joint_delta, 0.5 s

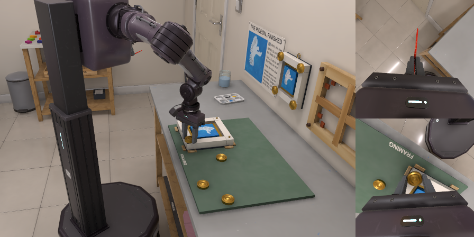R joints 78 108 -121 131 -53 -23 -81, 199 -386 66, 0 0 -100, -9 100 0, 40. L joints -29 98 16 126 -58 -21 135, 439 362 197, 41 8 -91, 18 -98 0, 3. Torso joints 761. Base. Camera -546 -1147 725, 59 66 -47, 75 -66 1

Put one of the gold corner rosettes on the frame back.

R493483485484526497494490 L497506502499503502503497 B500500500
